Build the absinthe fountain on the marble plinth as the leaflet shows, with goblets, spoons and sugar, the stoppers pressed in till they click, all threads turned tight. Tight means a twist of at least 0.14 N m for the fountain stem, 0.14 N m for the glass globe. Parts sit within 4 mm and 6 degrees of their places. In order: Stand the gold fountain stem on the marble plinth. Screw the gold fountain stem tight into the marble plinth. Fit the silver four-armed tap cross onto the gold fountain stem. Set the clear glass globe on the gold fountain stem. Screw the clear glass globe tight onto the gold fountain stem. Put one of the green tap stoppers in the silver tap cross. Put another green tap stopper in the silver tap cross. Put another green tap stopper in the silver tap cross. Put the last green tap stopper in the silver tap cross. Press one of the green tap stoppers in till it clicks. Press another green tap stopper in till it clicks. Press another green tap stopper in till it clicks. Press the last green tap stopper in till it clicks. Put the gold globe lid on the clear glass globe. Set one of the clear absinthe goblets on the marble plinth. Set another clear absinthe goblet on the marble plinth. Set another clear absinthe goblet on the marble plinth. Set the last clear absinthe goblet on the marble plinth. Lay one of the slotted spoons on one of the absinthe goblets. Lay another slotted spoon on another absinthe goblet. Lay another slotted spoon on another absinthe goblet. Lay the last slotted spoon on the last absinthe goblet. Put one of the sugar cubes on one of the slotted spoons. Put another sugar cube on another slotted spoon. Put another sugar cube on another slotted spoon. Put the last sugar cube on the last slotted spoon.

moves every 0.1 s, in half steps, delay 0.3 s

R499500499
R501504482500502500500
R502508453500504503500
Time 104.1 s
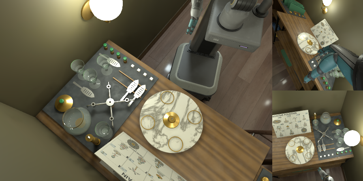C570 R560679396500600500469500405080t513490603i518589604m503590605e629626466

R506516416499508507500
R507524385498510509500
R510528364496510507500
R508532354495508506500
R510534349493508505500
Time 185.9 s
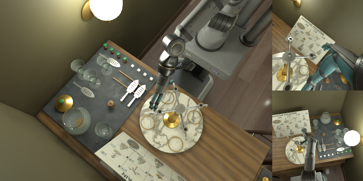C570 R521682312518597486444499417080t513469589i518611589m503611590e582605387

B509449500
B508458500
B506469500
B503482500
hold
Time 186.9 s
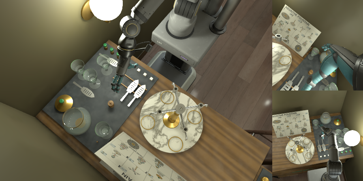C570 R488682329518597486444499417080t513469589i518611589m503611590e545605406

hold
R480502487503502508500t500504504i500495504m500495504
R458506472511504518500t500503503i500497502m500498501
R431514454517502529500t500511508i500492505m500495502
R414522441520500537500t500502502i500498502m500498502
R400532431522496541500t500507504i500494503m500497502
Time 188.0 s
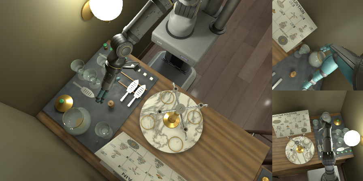C570 R467687317491600502445497416080t513476595i517603594m503606594e539611389

R382534428516484547500i500508496
R385530433516484545500
R405524447513488539500
R430518461510492531500t500499499
R456510477505494521500
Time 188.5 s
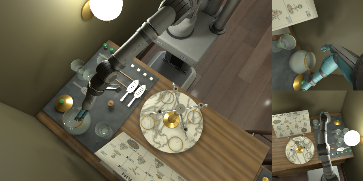C570 R445694304463592512455494411080t513475595i518604595m503605595e529628371

hold
R490502496
R496500499500500503500
hold
hold
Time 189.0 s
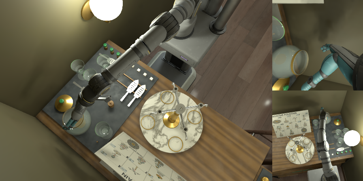C570 R430697296445582515462492408080t513473594i517605594m503605595e522643364

hold
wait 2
R496522496
R490544491
R485558489
R484560494
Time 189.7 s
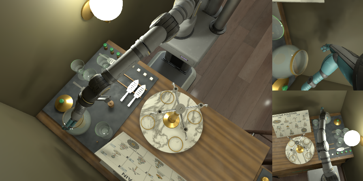C570 R430697296444582516462492408080t513473594i517605594m503605595e522644364

R484556499
R485554502
R485552505
R485548505
R490532502
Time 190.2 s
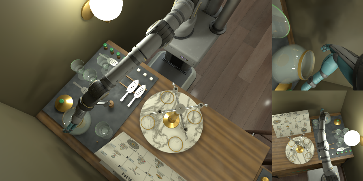C570 R428707294444582516462492408080t513473594i517605594m503605595e519652362

R494518503
hold
R499502501t500503502i500498502m500497502
Rt500507505i500492506m500492506
Rt500512507i500488508m500488508
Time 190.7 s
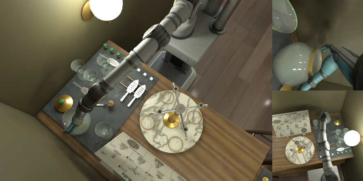C570 R425716295444582516462492408080t513473594i517605594m503605595e516658363

Rt500510506i500487508m500488507
Rt500498499i500487506m500488505
Rt501492495i500487504m500488503
Ri501500500m500489501
Rm500489500
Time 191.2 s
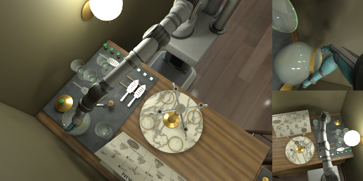C570 R425716295444582516462492408080t512483600i517593602m504593603e516658363

Rt500512505i500489502m500499500
Rt500525510i499477504m500497501
Rt501534511i499471503m500492501
Ri499475502m500488500
Rt504527507i499475501
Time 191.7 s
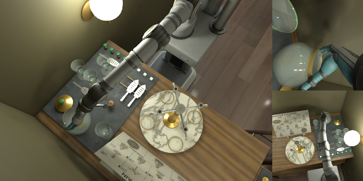C570 R425716295444582516462492408080t513477596i518585605m503584605e516658363

Rt504526506m500489500
Ri499474501m500488500
hold
hold
R497492500
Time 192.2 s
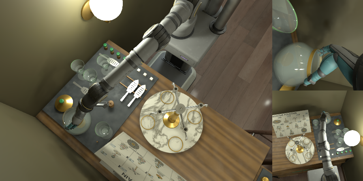C570 R425715295445582516462493408080t511486601i518584605m503584606e516658363

R497480497t506522504i498472501m500486500
R497464497
R498448496
R498438496t499522504
R498442496
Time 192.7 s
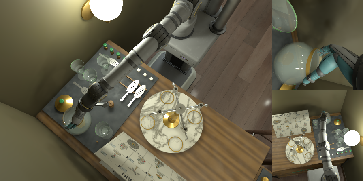C570 R425715296445582517462494408080t513486602i519585605m504584606e516658363

R500462500t495521503i498471501
R500474500
Rt493521503i499470501m501487500
hold
Rt492519503m501486500
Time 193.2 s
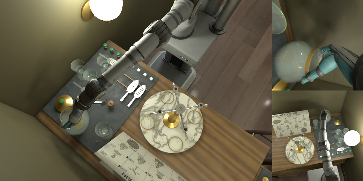C570 R425706295445582516462492408080t518486602i518585605m503584606e517653364

hold
hold
R501494501t493519503i499469501
hold
hold
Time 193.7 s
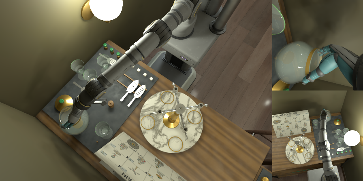C570 R425705295444582516462492408080t515486602i518586605m503585606e517653364

Rt494518503m501485500
hold
hold
R511472515
R521448530501500499500t497517503
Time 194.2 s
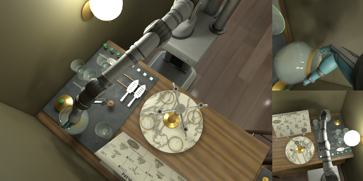C570 R425705295444582516462492408080t512486602i519585605m504585606e517653364

R538418551503498500500
R551402565504496498500
R563394576506492500500e566370555
R576394580506490500500
R582398582507486498500t498516503i498469501
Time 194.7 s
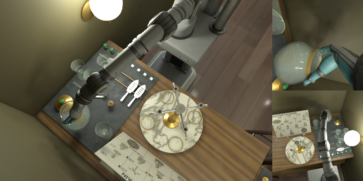C570 R429697300444581516463493408080t512486602i519585605m505585606e521644365

R588400582507484498500
R593404579506482497500
R597406575504480498500
R603410571504480498500
R607412567504480498500t498515503
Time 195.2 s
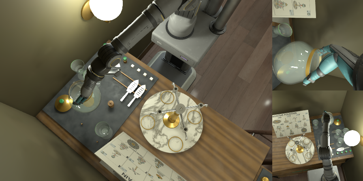C570 R442678313443581515469496405080t512486602i519585605m505584606e534619379

R609418561504482498500
R609424556504484498500
R596436543504488498500
R577450532
R549468517501496499500
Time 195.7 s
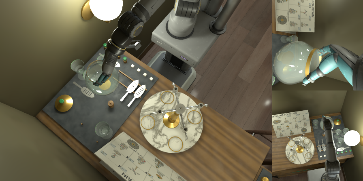C570 R463660327442581508483498401080t514485602i519585605m505584606e547606403

R526482507
hold
hold
hold
hold
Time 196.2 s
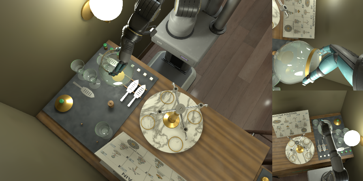C570 R478652333442581506489499401080t514485602i519585605m505584606e550604420

hold
hold
R499500499i498468501
hold
hold
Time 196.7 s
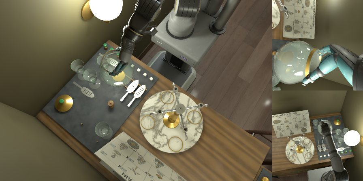C570 R478651333442581506489500401080t514485602i519585605m505584606e550604420

hold
hold
B499503500
B497512500
B494526501
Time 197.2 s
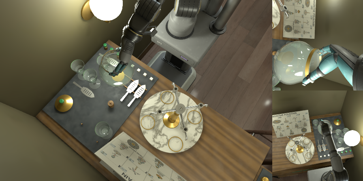C570 R478652332442581506489500401080t514485602i519585605m504584606e550604420

B491539501
B489549501
B487555501
B486559501
B486560501
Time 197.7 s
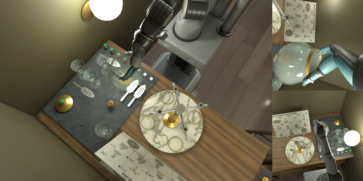C570 R487652328442581506489500401080t514485602i519584605m504584606e559604415

B487557501
B488550501
B490541501
B493530500
B496517500
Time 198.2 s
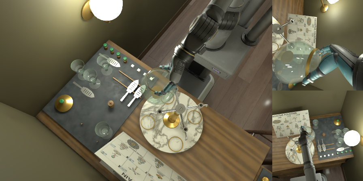C570 R520652313442581506490500401080t514485602i519584605m504583606e589604402

hold
hold
Rt495516503i499468500
hold
hold
